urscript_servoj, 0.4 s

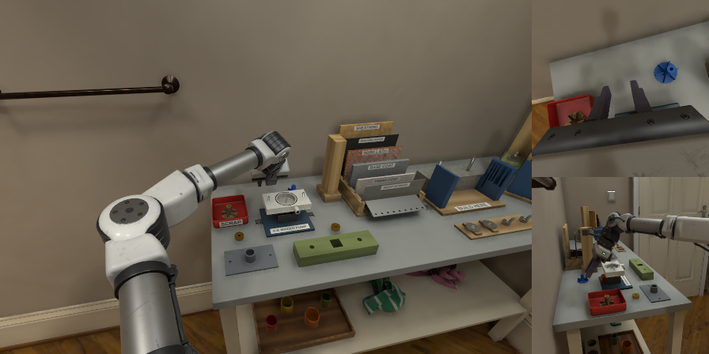R joints -8 98 91 80 110 72 -60, 862 -351 881, 53 -16 -83, -28 -96 1, 35. Torso joints 526. Camera 250 -40 1339, 75 -38 -54, -45 -89 0
servoj([-0.1425, 1.7132, 1.5813, 1.3912, 1.9208, 1.2577, -1.0459])
rq_move(173)
set_torso([0.526])

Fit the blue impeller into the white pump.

servoj([0.1880, 1.7034, 1.5877, 0.9905, 1.8376, 1.3581, -1.0026])
